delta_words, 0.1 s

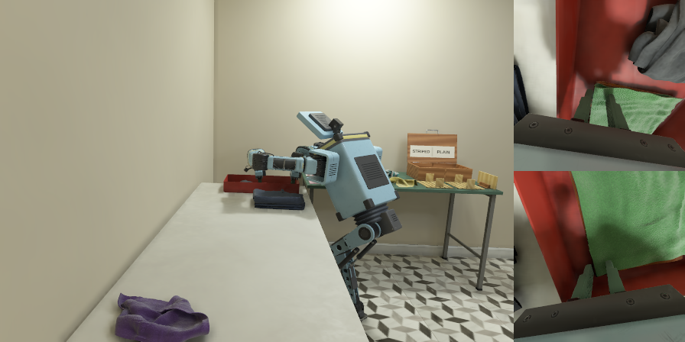R 248 560 2398, -13 99 10, 3 -9 100, 24. L 40 562 2404, 13 99 8, 3 -8 100, 26. Base. Camera 597, 0 19 98, 100 -3 0

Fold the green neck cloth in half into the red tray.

R up 1 near 2 tipnear 2 open 15 L up 1 near 2 tipnear 2 open 13
